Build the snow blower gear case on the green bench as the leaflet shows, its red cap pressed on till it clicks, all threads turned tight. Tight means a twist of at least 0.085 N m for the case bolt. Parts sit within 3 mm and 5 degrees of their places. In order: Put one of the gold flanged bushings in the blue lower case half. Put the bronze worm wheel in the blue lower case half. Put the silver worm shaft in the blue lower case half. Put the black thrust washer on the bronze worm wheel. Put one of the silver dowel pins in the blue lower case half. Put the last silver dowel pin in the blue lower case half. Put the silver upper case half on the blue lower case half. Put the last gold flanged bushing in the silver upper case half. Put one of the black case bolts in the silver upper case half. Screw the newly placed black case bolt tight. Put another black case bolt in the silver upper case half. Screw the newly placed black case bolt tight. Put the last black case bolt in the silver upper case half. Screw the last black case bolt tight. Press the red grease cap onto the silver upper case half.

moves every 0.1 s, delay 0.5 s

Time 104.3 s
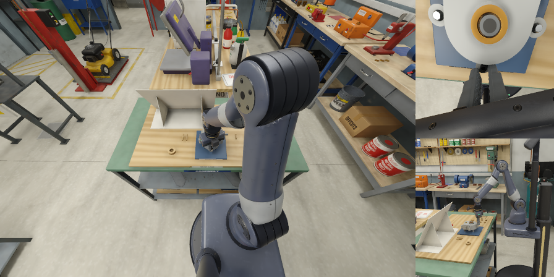C554 R504658346500600500592500538014e523533297 E500554

R500499499500503500500
R499499499500517500500
R498499499500531500500
R498499499500537501500
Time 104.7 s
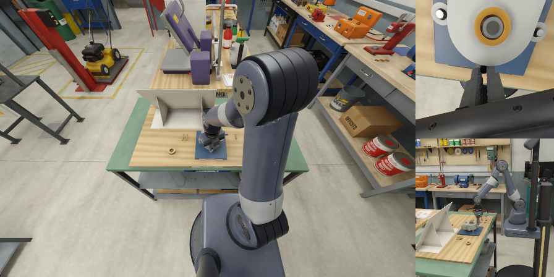C554 R504658346500600500591500542009e523533297 E500554

R498499499500540501500
R498499499500540500500
R498499500500537500510
R498499500501523500505
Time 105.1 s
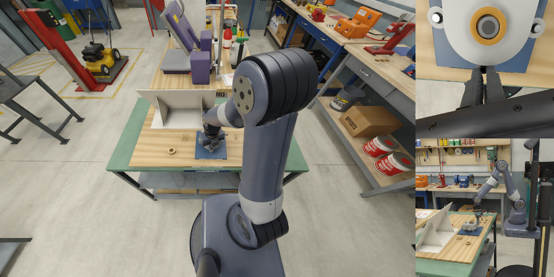C554 R503658346501600500595499531009e523533297 E500554

hold
R501500499500501501500
hold
hold
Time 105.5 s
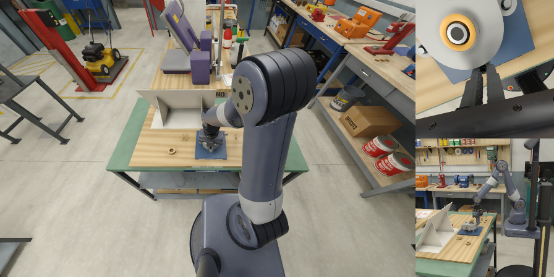C554 R503658346500600500597500475009e523533297 E500554

hold
hold
hold
R502486500
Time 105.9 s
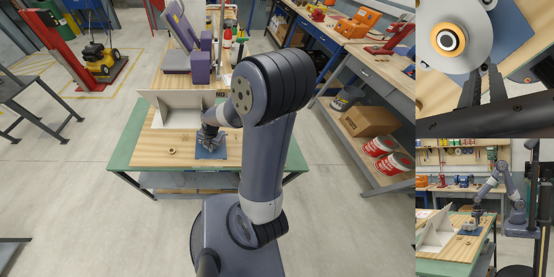C554 R502658346500600500590500456014e523533297 E500554

R507474500500499500500
R523476502500496500500
R539486504500493500512
R549495505500491500500
R551502506500490500500
R551507506500490500500
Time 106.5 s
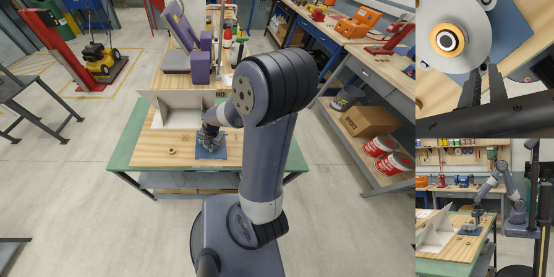C554 R502656346500600500590500456014e523532295 E500554

R550509506500491499500
R550509506500491499500
R550508507500491499500
R551509507500491500500
